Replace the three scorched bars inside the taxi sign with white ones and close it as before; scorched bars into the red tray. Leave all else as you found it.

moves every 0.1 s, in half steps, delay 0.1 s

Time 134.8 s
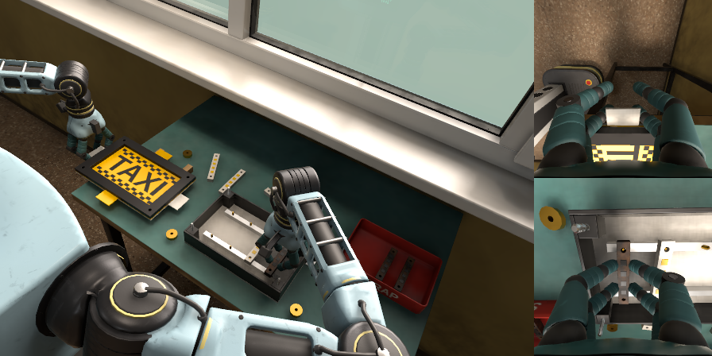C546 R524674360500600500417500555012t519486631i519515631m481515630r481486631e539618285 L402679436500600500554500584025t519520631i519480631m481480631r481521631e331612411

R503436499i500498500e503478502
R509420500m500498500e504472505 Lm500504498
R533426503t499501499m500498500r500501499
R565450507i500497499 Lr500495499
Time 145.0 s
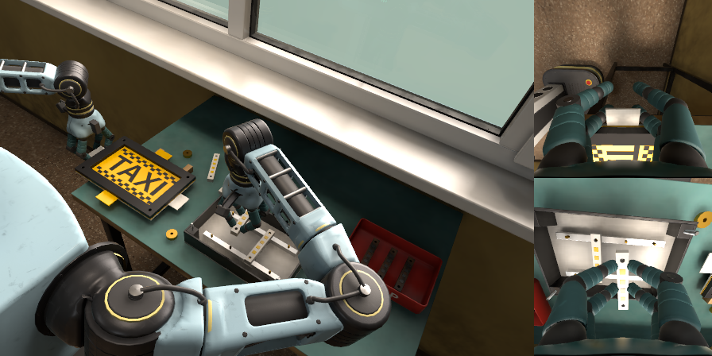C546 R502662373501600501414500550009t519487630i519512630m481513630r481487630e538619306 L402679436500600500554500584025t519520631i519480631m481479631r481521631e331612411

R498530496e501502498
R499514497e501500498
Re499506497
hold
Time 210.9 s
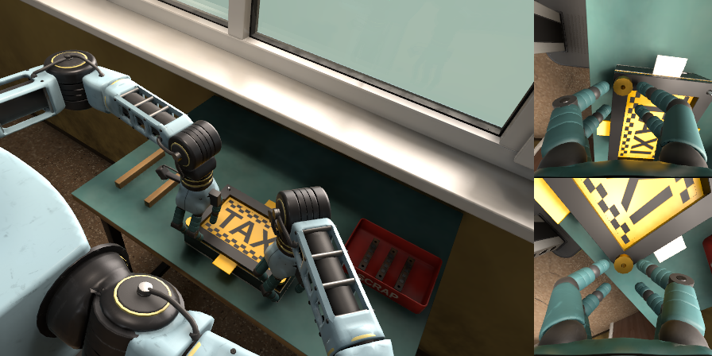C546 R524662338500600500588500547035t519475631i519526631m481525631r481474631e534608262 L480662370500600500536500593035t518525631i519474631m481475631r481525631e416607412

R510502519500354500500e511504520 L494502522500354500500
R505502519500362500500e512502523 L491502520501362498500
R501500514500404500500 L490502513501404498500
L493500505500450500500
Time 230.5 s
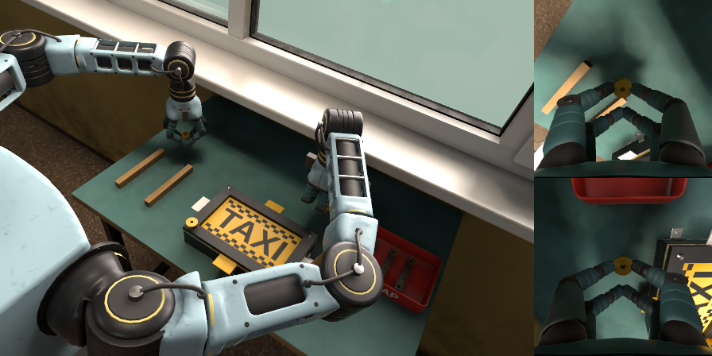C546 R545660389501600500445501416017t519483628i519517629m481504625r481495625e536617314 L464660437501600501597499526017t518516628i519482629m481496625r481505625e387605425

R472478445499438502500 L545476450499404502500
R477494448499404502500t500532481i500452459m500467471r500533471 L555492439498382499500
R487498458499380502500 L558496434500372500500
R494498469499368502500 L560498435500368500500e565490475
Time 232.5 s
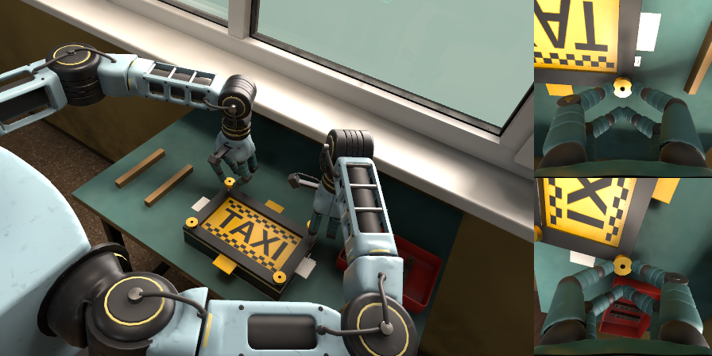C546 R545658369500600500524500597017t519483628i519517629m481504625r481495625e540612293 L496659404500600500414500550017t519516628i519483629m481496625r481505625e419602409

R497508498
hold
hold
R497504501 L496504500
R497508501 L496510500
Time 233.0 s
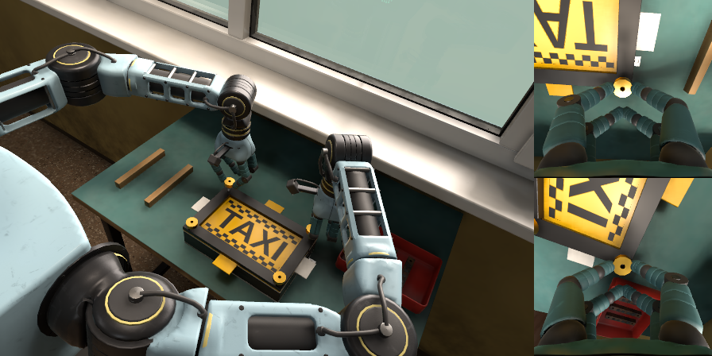C546 R544659368500600500520500598017t519483628i519517629m481504625r481495625e540613292 L496659404500600500414500550017t519516628i519483629m481496625r481505625e419602409

R497510501 L496512500
R498510499501498498500 L496510500
R498508499 L496510500
R497508498501500498500 L497508498
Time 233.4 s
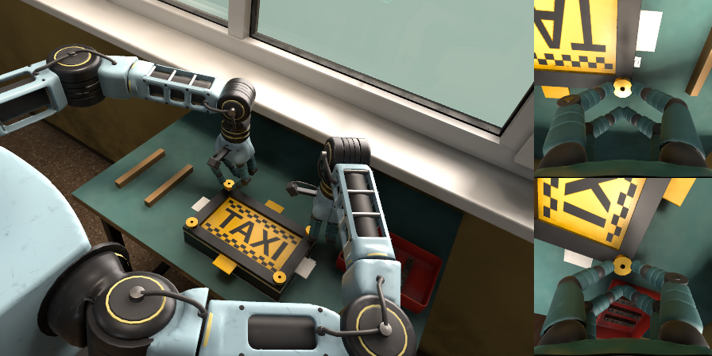C546 R545661368500600500519500598017t519483628i519517629m481504625r481495625e540614292 L496661404500600500414500550017t519516628i519483629m481496625r481505625e419603409

R497504498500510500500 L498506499500508500500t499468482i500548458
R496502495500524500500 L499502497502524501500
R493498489500564500500 L504498493502562501500
R488498484500604500500 L507498488500602500500
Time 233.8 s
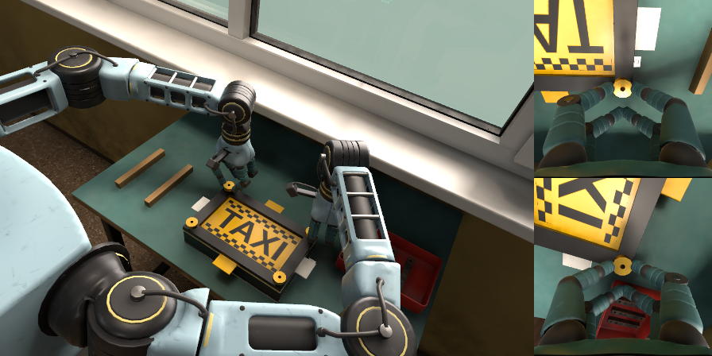C546 R545662368500600500528500596017t519483629i519517629m481504625r481495625e540614292 L496663404500600500418500558017t518516629i519483629m481496625r481505625e419604409

R483498481500632500500 L509500484500630500500
R479498484500642500500 L506500481500640500500
R476498489500644500500 L503500479500642500500i499547459m500532472r500468472
R474498492500644500500 L498500478500642500500
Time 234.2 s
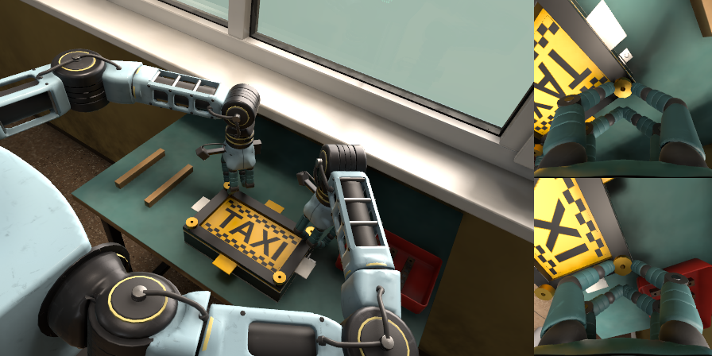C546 R542663365500600500587500549017t518483629i519517629m481504625r481495625e540614289 L498663401500600500481500598017t518517629i519483629m481496625r481505625e421604407

R474498497500644500500 L494500478500642500500t500469482i499547460m500532473r500468473
R473498503500646500500e501498503 L490500481501642498500
R474498508502646501500 L485500482501642498500
R477498512502646501500 L483500486500642500500
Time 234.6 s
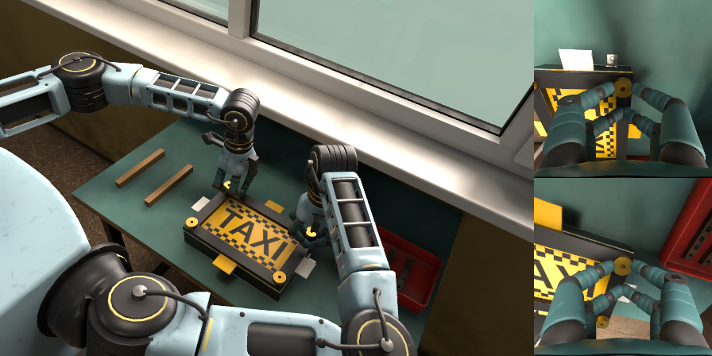C546 R538663365501600500593500463017t518483629i519517629m481504625r481495625e540615289 L497663397500600500562500578018t518517629i519483629m481496625r481505625e421605407

R481498517502644501500 L481500489500642500500
R485498519500644500500 L479500493500642500500
R490498522500644500500 L476500498500642500500i499547461
R494498522500644500500 L477500501500644500500
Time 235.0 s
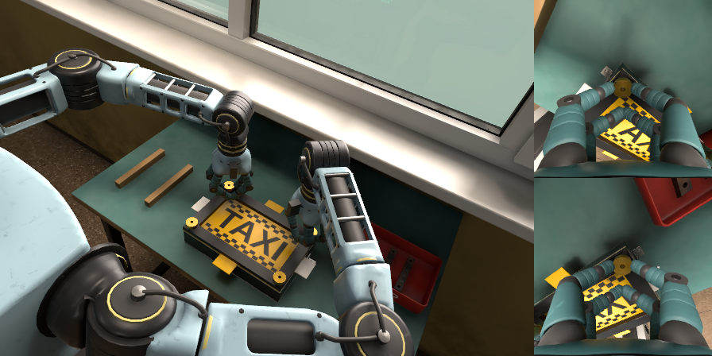C546 R535663368500600500531500405017t518483629i519516629m481504625r481495625e540616291 L494663395500600501600500504018t518517629i519483629m481496625r481505625e419605409

R501498523502646501500 L478500506498644499500
R506498522502646501500 L481500510498642499500
R510498519500646500500t500532482i500453458m500468472r500533472 L483500513500642500500
R513498517500644500500e499500518 L487500515500642500500
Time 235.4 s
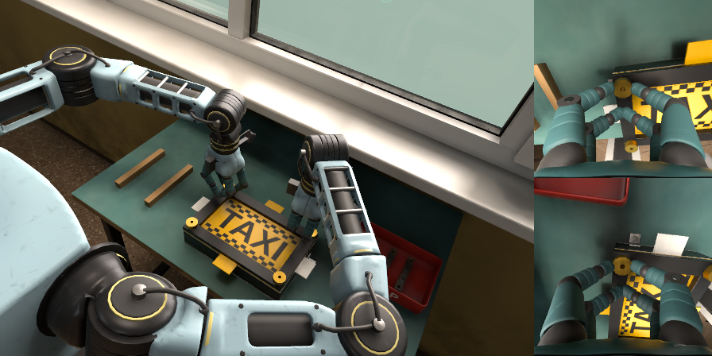C546 R536663372500600500446500416017t518483629i519516629m481504625r481495625e540617295 L490663397500600500568500426018t518517629i519483629m481496625r481505625e416605412

R516498512501644498500 L490500517499642502500
R519498506501644498500 L494500519499642502500
R520498502501644498500 L498500520499644502500
R521498496500644500500 L504500518500644500500t501470483i499546461m500531474r500468474
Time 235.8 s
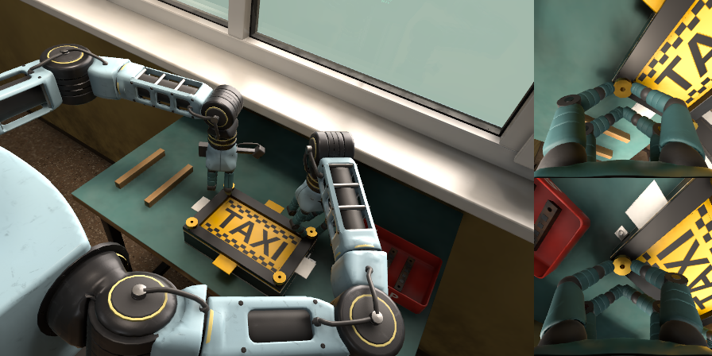C546 R539663374500600501401500488017t518482629i519516629m481504625r481495625e539617298 L489663400500600500488500401018t518517629i519483629m481496625r481505625e414605413

R519498490500644500500 L507500516500642500500i499546461
R517498487500644500500t500531483i500454459m500469473r500532473 L511500513500642500500i499546461
R514498483500646500500 L515500511500642500500i499546461
R511500481500638500500 L515500506500636500500i499546462r500469474
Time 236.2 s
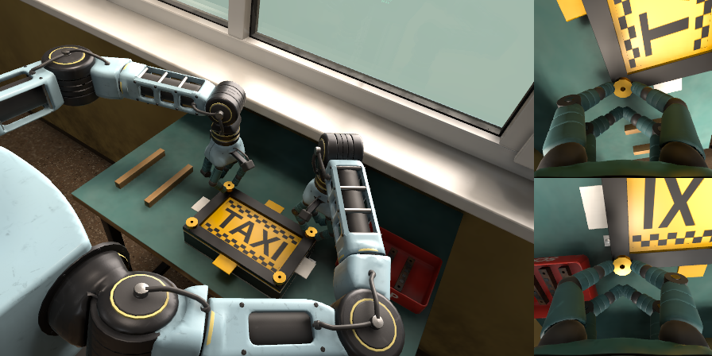C546 R543663373500600501427499569017t518482629i519516629m481504625r481495625e539618297 L491663404500600500417500445018t519517629i519483629m481496625r481505625e414606413

R506498485500596500500 L510500503500596500500
R500498491498548499500
hold
L497500498
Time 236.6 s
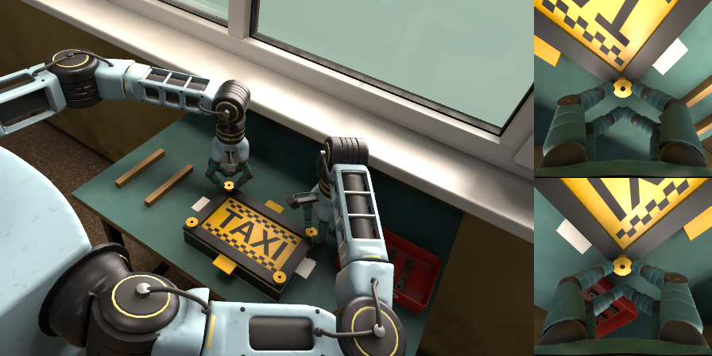C546 R544663371500600500473500596017t518482629i519516629m481504625r481495625e539619295 L493663404500600500400500494018t520517629i519483629m481496625r481505625e416606411

R497498498500500500500
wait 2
R497498498500496500500t501525488i500461472m500475481r500526481 L497498498500498500500t499477489i499538475m500525482r500475482
R497496498500494500500t500509497i500485494m500491495r500510495 L497496498500494500500t500492497i500515494m500509495r500491495
R496494500500488500500t500499500i500501500m500501500r500499500 L497496498500490500500t500501500i500499500m500499500r500501500
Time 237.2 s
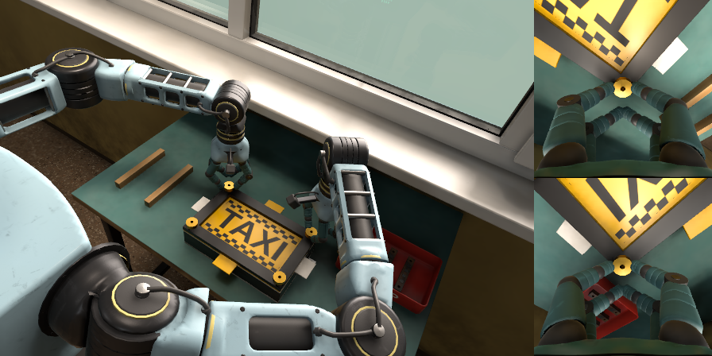C546 R544663371500600500473500596018t518482629i519516629m481504625r481495625e539619295 L493663404500600500400500494018t519517629i519483629m481495625r481505625e416606411

R495494501500476500500t500497500i500503500m500503500r500497500 L494494499500478500500t500503500i500497500m500497500r500503500
R492494507500438500500t500495500i500504500m500504500r500496500 L489494496500440500500t500504500i500496500m500496500r500504500
R488496514501398498500 L482496495500398500500i500497500
R484496516501368498500t500499500 L480498491500368500500
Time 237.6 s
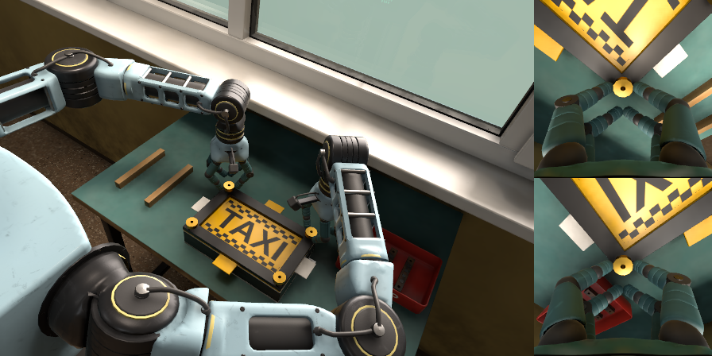C546 R544662371500600500459500591025t518479629i519521630m481508625r481492626e539619295 L493662404500600500402500479025t519521629i519479630m481492626r481508626e416606412

R480498514501358498500i500501500m500508502r500492502e500492516 L480500486500358500500t500501501i500498501m500490503r500510503
R478498510500356500500t500499501i500502501m500511504r500489504 L483498481500356500500t500502501i500498501m500487504r500512504
R476498505500354500500i500503501m500512504r500488504 L487498479500356500500t499502501i500498501m500488504r500512504
R475498500500354500500t500498501m500509503r500491503 L492498477500354500500t499502501i500498501m500491503r500508503
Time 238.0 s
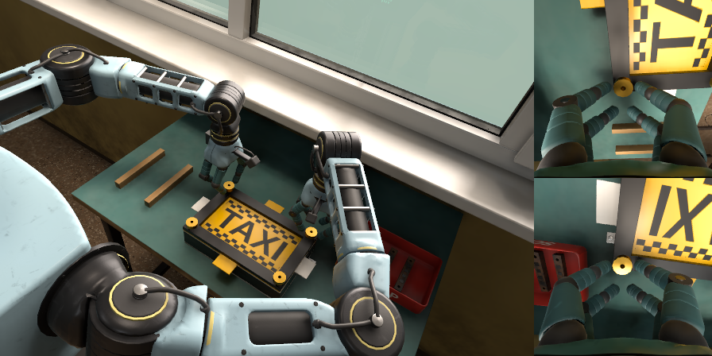C546 R541662374500600500405500532029t518477629i519522630m481515627r481485627e539618298 L490662402500600500449500414030t519523630i519477630m481484628r481516628e414605413

R473498494500354500500t500498501m500506502r500494502 L497500477500354500500r500505502
R476498489500356500500m500504501r500496501 L501500478500354500500r500503501
R478498485500356500500m500503501 L506500478501356498500t500501500
R483498481500356500500 L511498481501356498500m500499500
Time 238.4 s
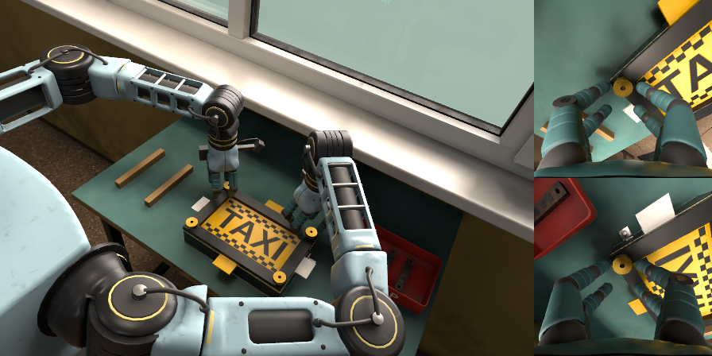C546 R537662373500600500416500446033t518475631i519525631m481524630r481476631e540617297 L489662398500600500534500406034t518525631i519475631m481476631r481524631e414605413

R487500479500354500500 L516498484501356498500r500501500
R492500477500354500500 L518498489500356500500
R497498477500354500500 L518500492500356500500
R504498477500356500500i500501500 L519500499500354500500
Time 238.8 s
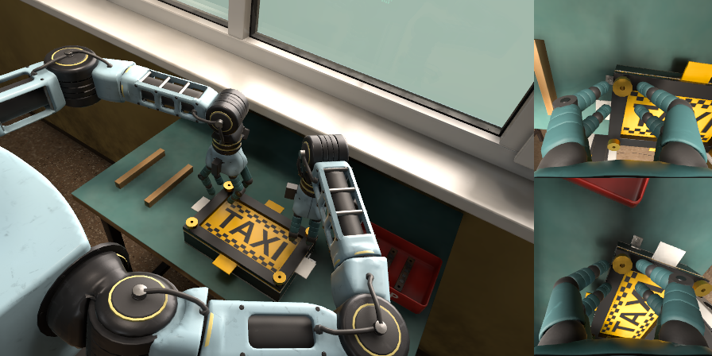C546 R535662370500600500488500401034t518475631i519525631m481525631r481475631e540617294 L492662395500600500594500466034t518526631i519475631m481475631r481525631e417605411

R507498479500356500500 L520498502501354498500
R511498481500356500500e501490482 L518498508501356498500
R513498485500354500500e501490487 L516498512501356498500
R518498489500354500500e501488489 L512498516501356498500
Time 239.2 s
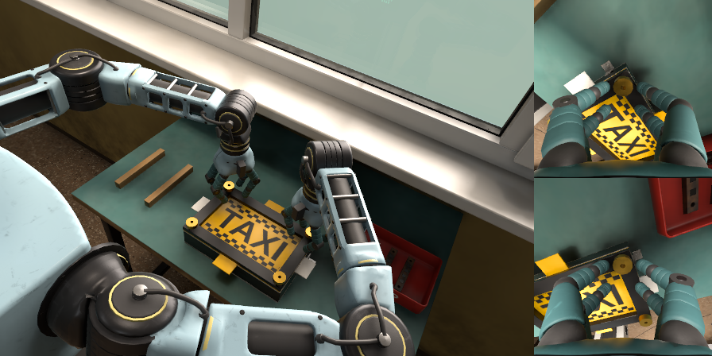C546 R537662366500600500569500428034t518475631i519526631m481525631r481475631e540616290 L496662396500600500586500551034t518526631i519475631m481475631r481525631e420605408

R520498493500354500500 L508500518501356498500
R520498497500354500500 L503498523500356500500
R520498502500356500500 L498498524500356500500
R518500508500356500500 L494500522500356500500
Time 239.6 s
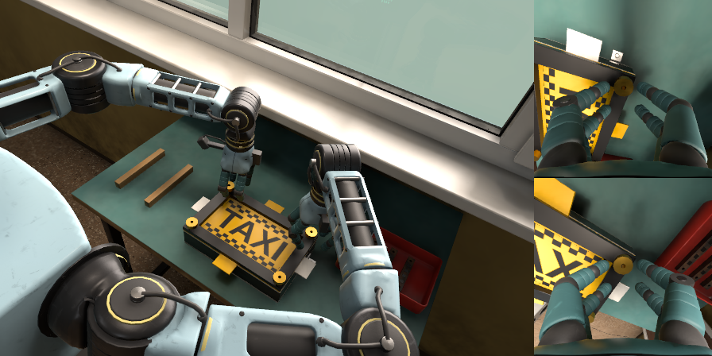C546 R540662365500600500600500508035t518475631i519526631m481525631r481475631e540614289 L498662399500600500515500599034t518526631i519475631m481475631r481525631e422605407

R515500513500354500500 L488502521501354498500
R513502517500354500500 L485502519501354498500
R508502518500362500500 L482502515500364500500
R505500512501404498500 L485502510500406500500e492492507
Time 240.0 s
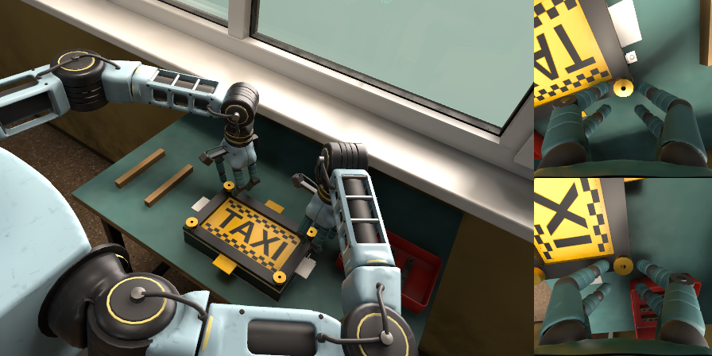C546 R544662367500600500557500582035t518475631i519526631m481525631r481475631e540614291 L497662403500600500433500574035t518526631i519475631m481475631r481525631e420605408

R501500505501450498500 L491500504500452500500
hold
hold
R497498501
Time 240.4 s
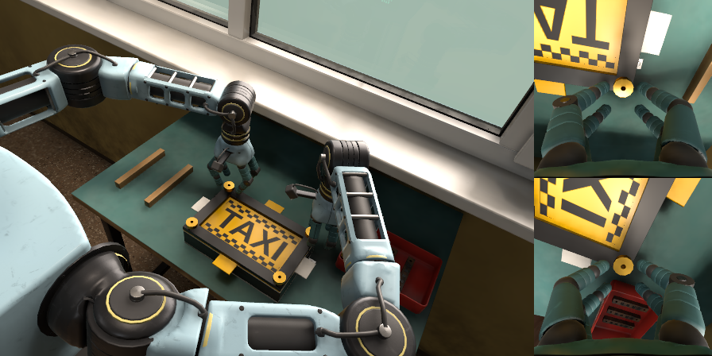C546 R545663368500600500518500598035t518475631i519526631m481525631r481475631e540614292 L496663404500600500409500541035t518526631i519475631m481475631r481525631e419603409

R497498501500502500500t500504500i500496500m500495500r500504500 Lt500496500i500505500m500504500r500495500
R497498501500504500500
R497498498500506500500t500504500i500496500m500495500r500504500 L497498498498504499500t500496500i500505500m500504500r500495500
R497498498500510500500t500504500i500496500m500495500r500504500 L498498499498510499500t500496500i500505500m500504500r500495500
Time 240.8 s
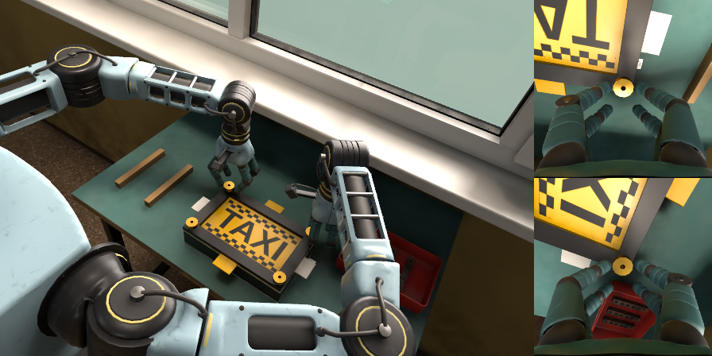C546 R545663369500600500519500598028t518478631i519523631m481522631r481478631e540614292 L496663404500600500409500541027t518522631i519479631m481478631r481521631e419603409

R496498495500522500500t500504500i500496500m500495500r500504500 L499500497500522500500t500496500i500504500m500504500r500496500
R493498492500560500500t500504500i500496500r500504500 L506500494500562500500t500496500i500501500m500504500r500497500
R490498485500602500500t500506498i500490497m500490497r500509497 L510500487500602500500t500487495i500522490m500520492r500480491
R485498482500632500500t500521490i500469484m500470483r500530484 L510498483501632498500t500474487i500541475m500537477r500462476
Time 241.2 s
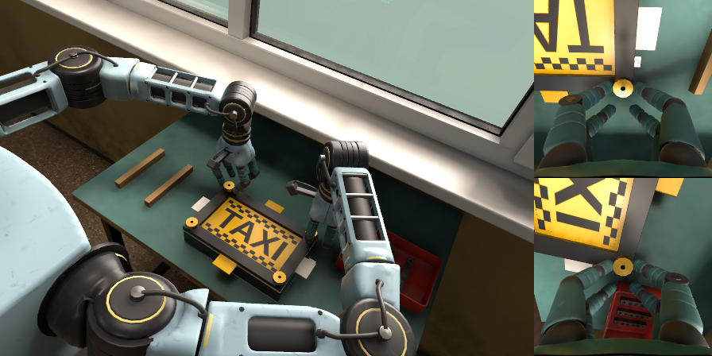C546 R544663368500600500540500592022t518481631i519520631m481517631r481483631e540614292 L496663404500600500421500561022t519519631i519481631m481483631r481517631e420604409

R482498483500642500500t501532481i500456468m500458468r500541469 L509498480501642498500t500469482i500546466m500540470r500460469
R477498487500646500500t501528484i500459472m500470477r500530478 L504498477501644498500t500474485i500541472m500526481r500474481
R474496492500646500500t500524487i500463476m500477483r500523484 L499498477500644500500t500477488i500538476m500522485r500478485
R474496497500646500500t500522489i500464479m500479486r500521487e500500500 L493498475500644500500t500479490i500535479m500520488r500481488
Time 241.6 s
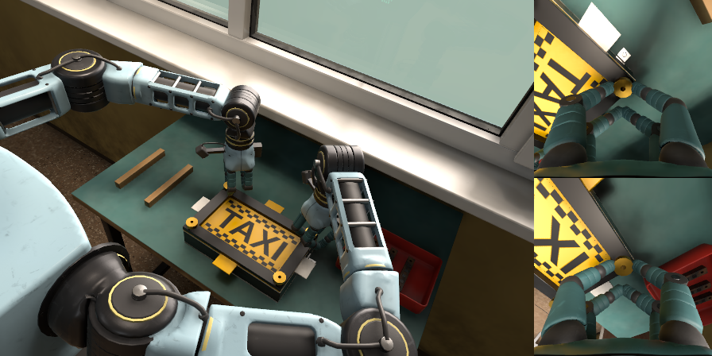C546 R541663365500600500596500530018t519484630i519518630m481504626r481495626e540615289 L498663400500600500493500600018t519517630i519483631m481494626r481504626e421604407

R476496502500646500500t500521490i500466480m500480487r500520488e501498507 L490496478500646500500t500480491i500534480m500519488r500482488
R475496507500646500500i500466481m500481488r500519488e500500512 L484496479500646500500m500518489
R478496510500646500500t500520490i500467481r500519488e500502516 L480498482500644500500i500534481r500482489
R482496515500646500500t500520491i500468482m500482489r500518489 L477498487500644500500
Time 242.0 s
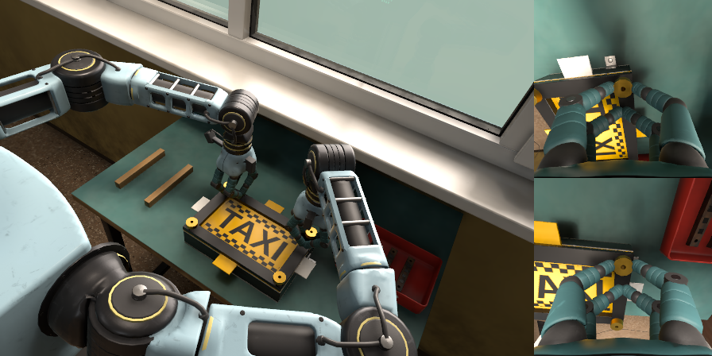C546 R537663366500600500583500445018t519483630i519518630m481504626r481494626e540615289 L497663396500600500573500568018t519517630i519483631m481494626r481504626e421604408

R485496519500646500500 L474496492500644500500
R489496519501646498500 L474496497500644500500t500481491i500533481m500517489r500483489
R493496521501646498500 L474498501500644500500
R500496521501646498500 L475496507500646500500t500481492m500517490
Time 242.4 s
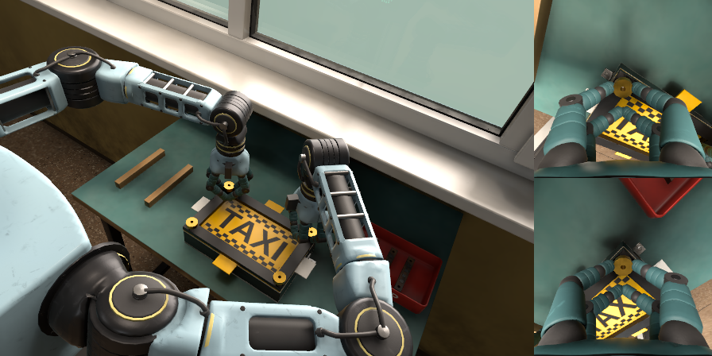C546 R535663369500600500510500400018t519483630i519518630m481505626r481494626e540616293 L493663395500600500599500488018t519517630i519483631m481494626r481504626e418605410

R504496521500646500500 L478496510501646498500t500481491m500518489r500482489
R508496518500646500500t500520491i501469483m500483489 L482496515500646500500t500480491i500534481
R512496516501646498500r500517490 L485496519500644500500
R515496511501646498500i501469483 L491496520500644500500
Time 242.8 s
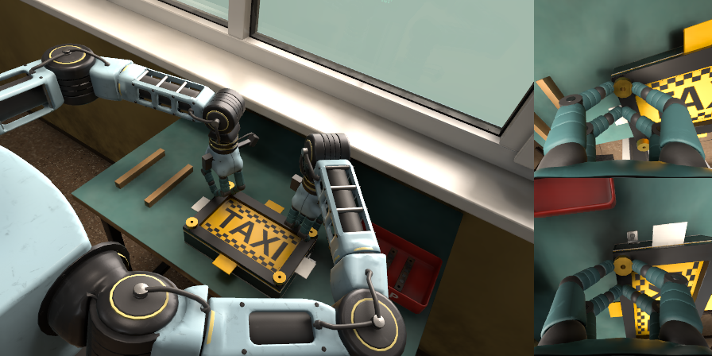C546 R537663373499600500429499430018t519483630i519518630m481505626r481494626e540618297 L490663397500600500553500415018t519517630i519483631m481494626r481504626e415605413

R517496507501646498500i501469483e500500509 L494496522498644499500
R518496501500646500500e501498507 L499496522498646499500
R518496496498646499500e500500504 L504496521500646500500
R518496492498646499500e500500500 L508496518501644498500
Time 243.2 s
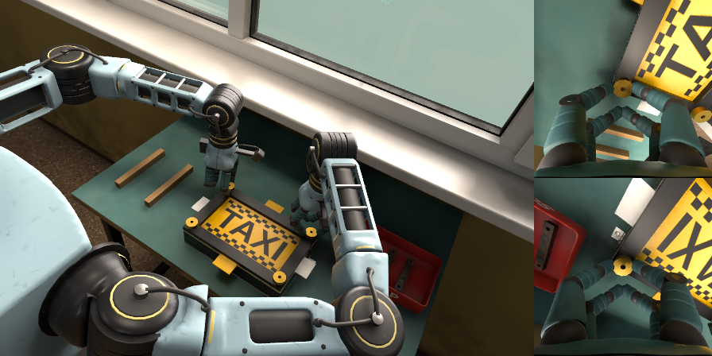C546 R540663374500600500401500511018t519483630i519518630m481505626r481494626e539618298 L489663401500600500469500405018t519517630i519483631m481494626r481504626e413605414

R516496488498644499500 L513496517501644498500
R512496484501646498500 L516496512499644497500
R508496482501638498500 L518496508500638500500
R505496487500596500500 L511496504500596500500
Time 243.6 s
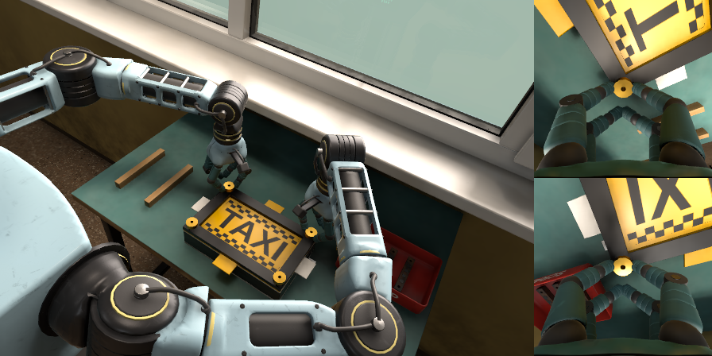C546 R544663372500600500445500584018t519483630i519518630m481505626r481494626e539618296 L492663404500600500407500463018t519518630i519483631m481494626r481504626e415606412

R499496493500550500500i501469482 L504496500500550500500
Ri501469482
Ri501469482
Ri501469482m500482489r500518489
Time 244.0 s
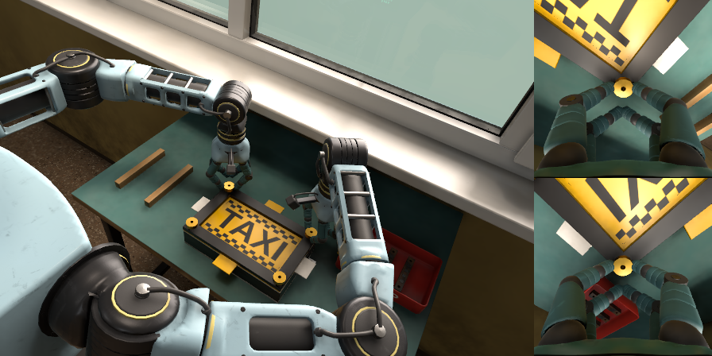C546 R544663371500600500474500597018t519483630i519517630m481505626r481494626e539619295 L493663404500600500400500495018t519518630i519483631m481494626r481504626e417606411

Ri501468482
Ri501468482
Ri501468482
Ri501468482 L496494500
Ri502468482
Ri502468482
Ri502468482
Ri502468482
Ri502468482
R498494499500498500500t500511496i501483493m500490495r500510495 Lt500490496i500518492m500509495r500491495
R497494501500496500500t500501500i500501500m500501500r500501500 L497492498500496500500t500501500i500501500m500499500r500499500
R497492501500492500500t500498500i500502500m500502500r500498500 L496492500500492500500t500502500i500498500m500498500r500502500
R497492501500488500500t500496500i500504500m500504500r500496500 L494490499498486499500t500504500i500496500m500497500r500504500
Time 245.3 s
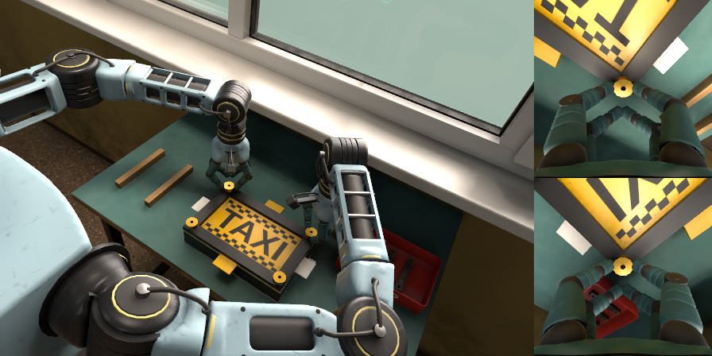C546 R544663371500600500473500596020t519482630i519518630m481505626r481494626e540618295 L493663404500600500400500494020t519519630i519482631m481493626r481505626e417606411

R494492506500462500500t500494500i500506500m500511502r500489502 L490494497498460499500t500506500i500494500m500490502r500512502
R491496511500418500500t500493500i500506500m500514503r500487503 L484496496500418500500i500494499m500487503r500514503
R487498515500380500500t500497500i500503500m500513503r500488503 L480498491500382500500t500502501i500496500m500488504r500514504
R482498515500362500500t500499501m500509503r500491503 L479498488500364500500m500491503r500510503
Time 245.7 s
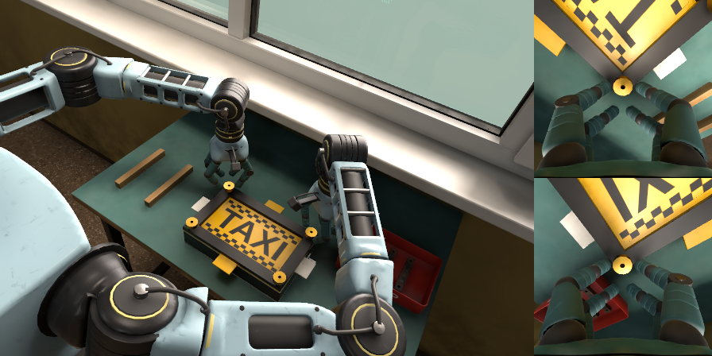C546 R544662372500600501452500588032t519475630i519524631m481515628r481485628e539618296 L492662404500600500404500471032t519525630i519476631m481485628r481515628e416605412

R478498510500356500500m500506502r500494502 L482500483500356500500t500500501
R475498507500354500500 L484500479500356500500m500496501r500504501
R474498501500354500500 L490500478500354500500
R474498497500354500500 L494498478500354500500
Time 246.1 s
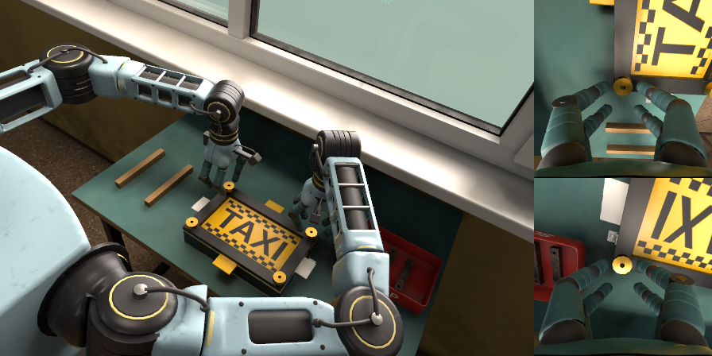C546 R541662374500600500402499521034t519474631i519525631m481524631r481476631e539618298 L489662402500600500458500409035t519525631i519474631m481476631r481524631e414605414

R476498493500356500500m500501500r500499500 L499498477500354500500
R479498488500356500500 L504498477500356500500
R481498485500354500500 L507498479500356500500
R484498479500354500500 L513498482500356500500
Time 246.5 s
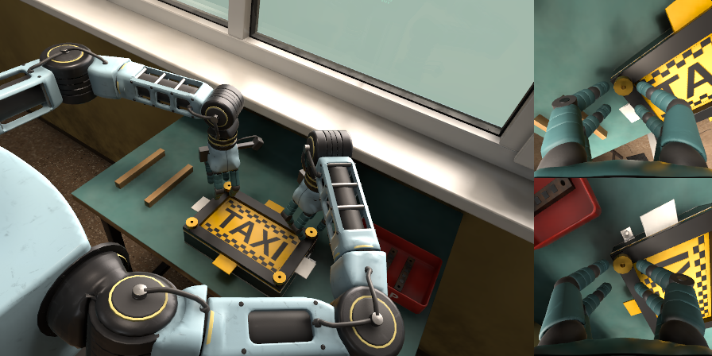C546 R537662373500600500422500438034t519474631i519525631m481525631r481475631e539618297 L489662398500600500544500410035t519525631i519474631m481475631r481525631e414605413

R490498478500354500500e503488479 L517498487500354500500
R495500476500356500500 L519500490501356498500
R499498477500356500500 L519500495501356498500
R504498477500354500500 L521500500501356498500
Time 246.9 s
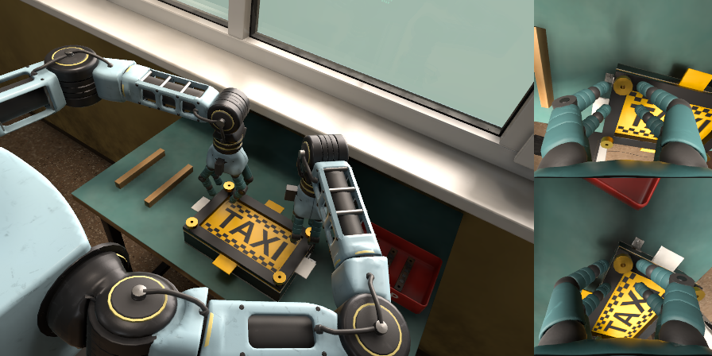C546 R535662370500600500499500400034t519474631i519525631m481525631r481475631e540616294 L493662395500600500597500477035t519525631i519474631m481475631r481525631e417604411

R509498480500354500500 L519498506500354500500
R513498482500354500500 L516498512500354500500
R515498486499354502500 L513498514500356500500
R519498490499354502500 L511498518501356498500
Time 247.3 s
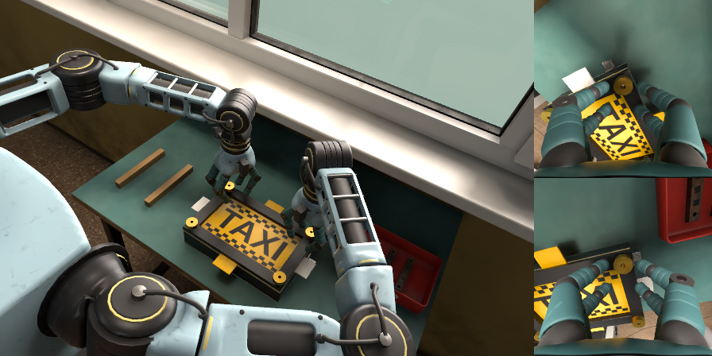C546 R537662366500600500577500436034t519474631i519525631m481525631r481475631e540615290 L496662396500600500580500561035t519525631i519474631m481475631r481525631e421604408

R521498496500354500500 L507498520501356498500
R521498500500356500500 L502498522500356500500
R519498506500356500500 L496500523500354500500
R517500510500354500500 L490500522500354500500
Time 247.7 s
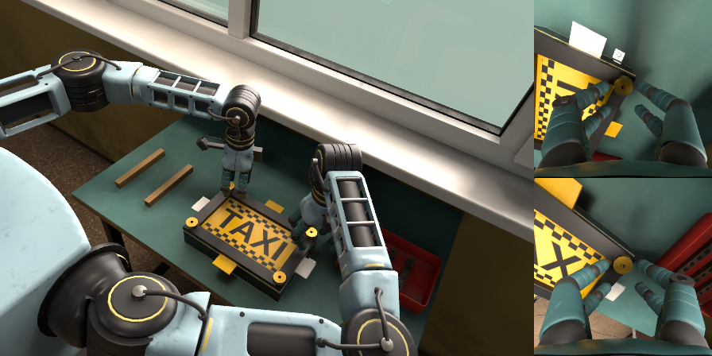C546 R541662365500600500598500519034t519474631i519525631m481525631r481475631e540615289 L498662399500600500504500600035t519525631i519474631m481475631r481525631e422604407

R514502515500354500500e501494514 L486502520500354500500
R511502518500354500500 L481502517500356500500
R507500516500380500500 L484502512500382500500
R501500510500428500500 L487500506500430500500
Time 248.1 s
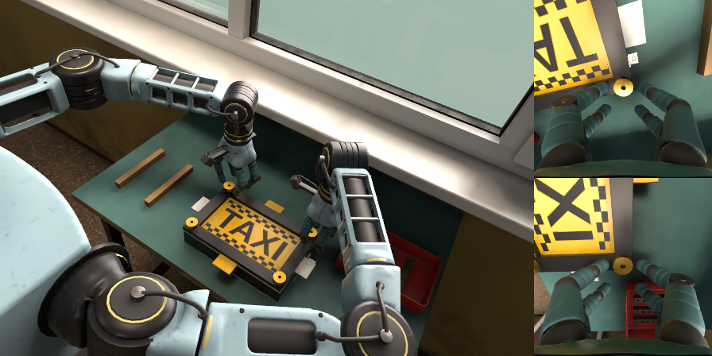C546 R544662367500600500547500588034t519474631i519525631m481525631r481475631e540614291 L497662403500600500425500566035t519525631i519474631m481475631r481525631e420604408

R498500503 L495498501500470500500
L496498500
hold
hold
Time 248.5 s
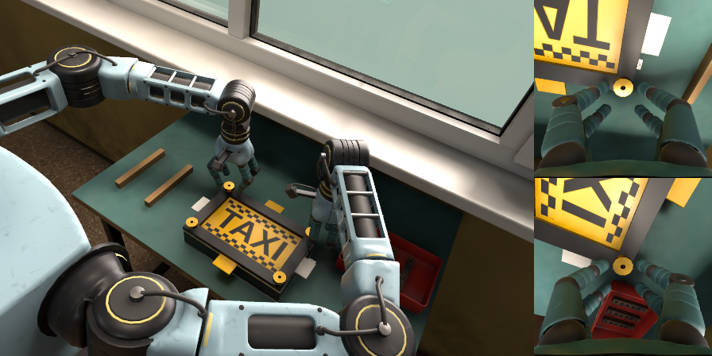C546 R544663369500600500518500598034t519474631i519525631m481525631r481475631e540614293 L495662404500600500408500540035t519525631i519474631m481475631r481525631e419604409

R498498499501502498500t500506500i500496501m500495500r500505500 L498500499501504498500t500495500i500505500m500505500r500495500
R498498499503504499500 L498498499501506498500
R497498498502510501500t500506500i500496500m500495500 L498498499501512498500t500495500i500505500m500506500r500495500
R496498495500522500500t500505500i500495500m500495500r500505500 L501498498500522500500t500495500i500505500m500506500r500495500
